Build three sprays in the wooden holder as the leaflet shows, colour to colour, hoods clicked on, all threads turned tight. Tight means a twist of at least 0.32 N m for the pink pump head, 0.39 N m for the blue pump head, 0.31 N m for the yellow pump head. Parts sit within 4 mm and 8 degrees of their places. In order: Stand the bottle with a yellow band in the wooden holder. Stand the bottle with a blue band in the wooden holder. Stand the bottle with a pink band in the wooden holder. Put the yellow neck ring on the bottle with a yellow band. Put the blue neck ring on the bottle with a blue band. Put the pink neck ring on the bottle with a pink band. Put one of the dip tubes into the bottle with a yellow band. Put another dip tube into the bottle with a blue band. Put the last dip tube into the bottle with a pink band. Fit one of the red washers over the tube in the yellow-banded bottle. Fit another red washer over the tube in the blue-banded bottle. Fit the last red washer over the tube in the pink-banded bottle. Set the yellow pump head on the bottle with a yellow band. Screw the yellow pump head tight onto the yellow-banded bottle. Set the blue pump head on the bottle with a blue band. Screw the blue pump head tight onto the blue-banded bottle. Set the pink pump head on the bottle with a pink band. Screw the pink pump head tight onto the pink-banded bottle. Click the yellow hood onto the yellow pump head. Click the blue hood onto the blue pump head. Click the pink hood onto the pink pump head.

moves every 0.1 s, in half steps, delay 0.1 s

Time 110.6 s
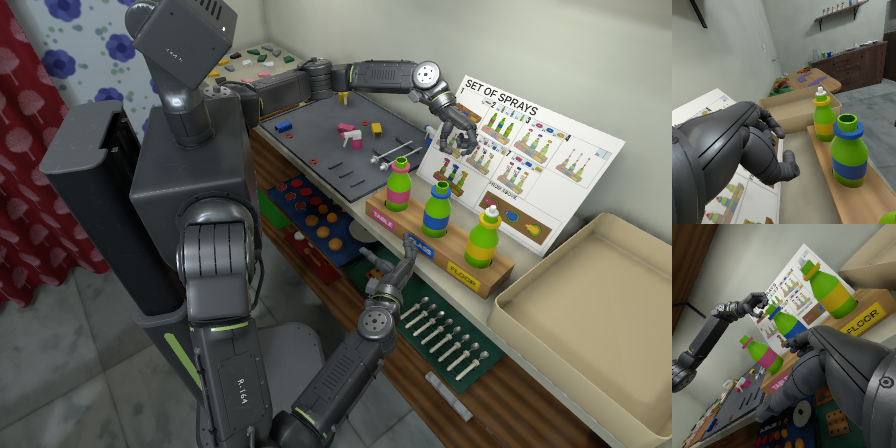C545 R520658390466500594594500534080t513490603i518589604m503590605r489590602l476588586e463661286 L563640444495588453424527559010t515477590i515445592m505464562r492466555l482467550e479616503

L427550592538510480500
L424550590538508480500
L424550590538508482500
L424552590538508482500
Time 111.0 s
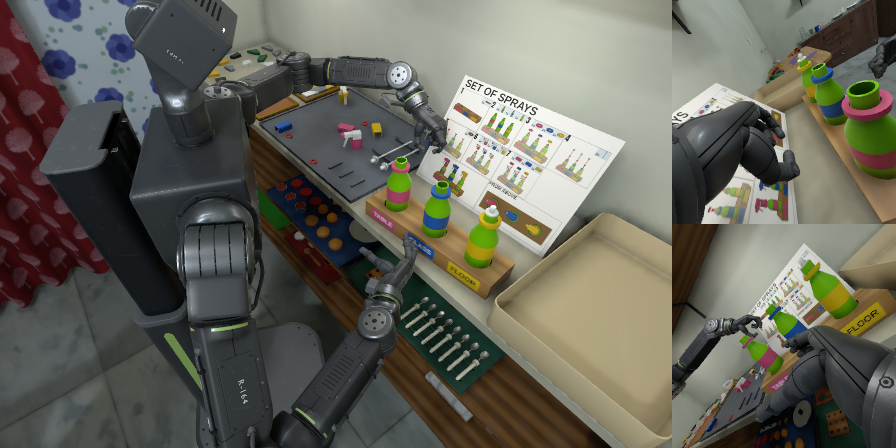C545 R520658390466500594594500534080t513490603i518589604m503590605r489590602l476588586e463661286 L550649461505597474430521568010t515477590i515445592m505464562r492466555l482467550e463616513

L424552590538508482500
L424552590538508480500
L424552590538508480500
L426552590538508482500
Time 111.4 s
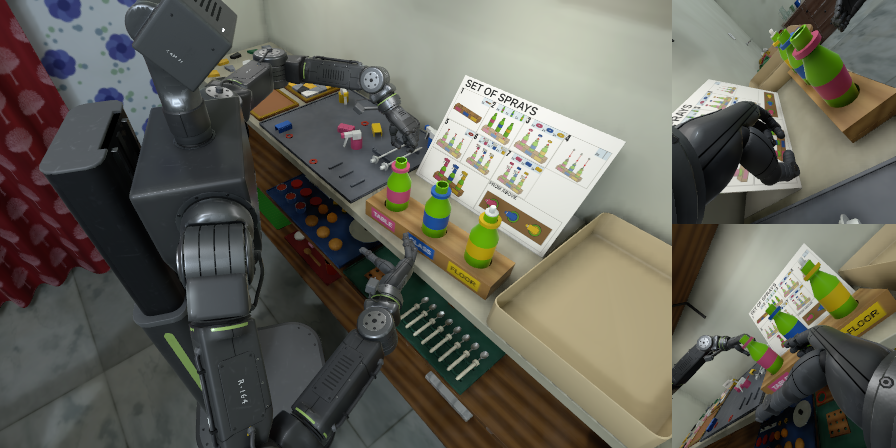C545 R520658390466500594594500534080t513490603i518589604m503590605r489590602l476588586e463661286 L537659478516599497435513575010t515477590i515445592m505464562r492466555l482467550e446615518

L428552586538508482500
L435550576538508482500
L441548565534508483500
L455548551525506488500
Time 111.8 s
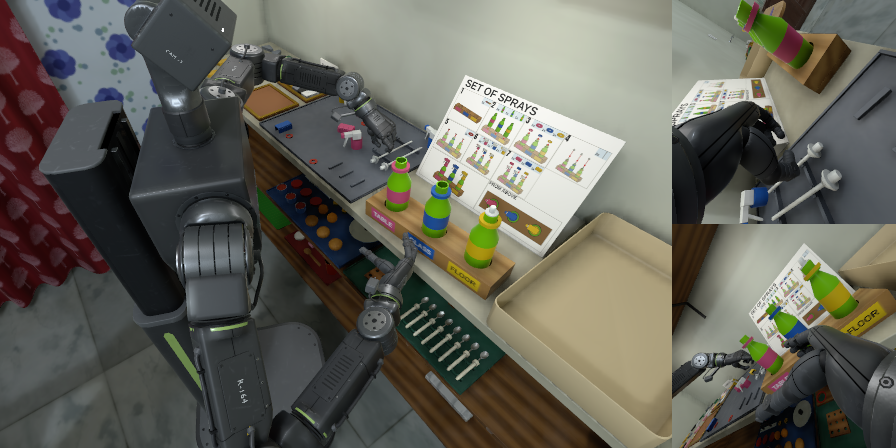C545 R520658390466500594594500534080t513490603i518589604m503590605r489590602l476588586e463661286 L526668493528594518440503580010t515477590i515445592m505464562r492466555l482467550e431613520

L467544537
L481530521
L491514509
hold
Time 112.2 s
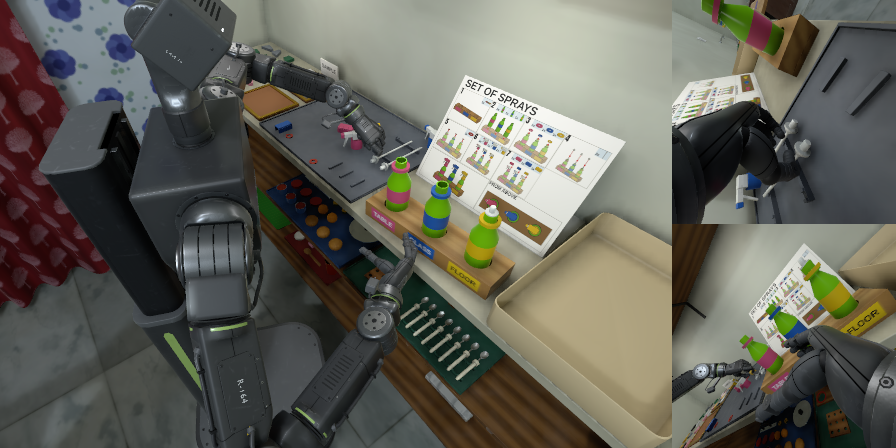C545 R520658390466500594594500534080t513490603i518589604m503590605r489590602l476588586e464661286 L522674498530593522441500581010t515477590i515445592m505464562r492466555l482467550e427612520

hold
hold
L499514496
L499530494
L497540494
